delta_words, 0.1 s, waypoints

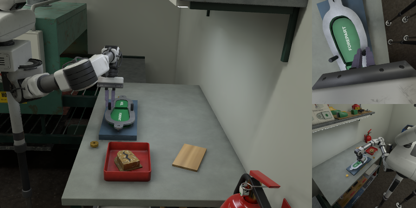R -176 528 1266, 0 95 -31, -100 -1 -4, 12. Base. Camera 607, 2 38 93, 100 -5 0

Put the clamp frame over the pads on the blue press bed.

R down 10 tipaway 0 close 12 B500500500
